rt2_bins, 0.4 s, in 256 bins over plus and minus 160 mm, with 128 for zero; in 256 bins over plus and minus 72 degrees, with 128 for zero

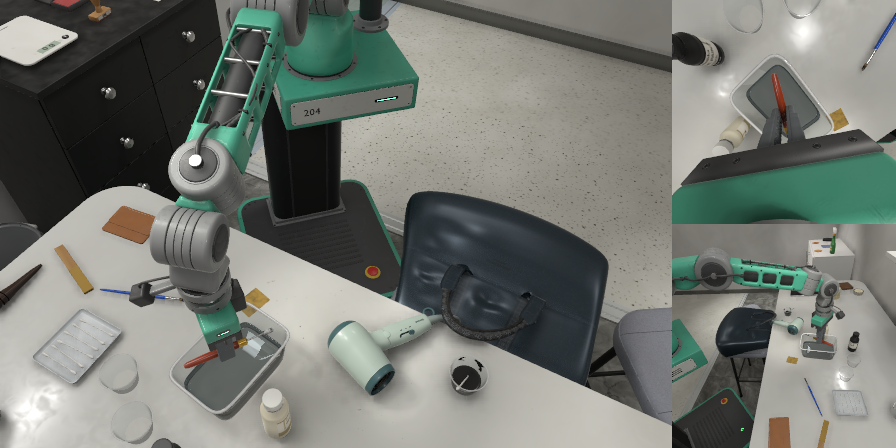R 629 -309 92, 0 0 -100, -98 -18 0, 11. Camera 1061 -261 838, -63 19 -75, 28 96 1

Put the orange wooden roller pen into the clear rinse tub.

0 128 129 86 128 128 128 255
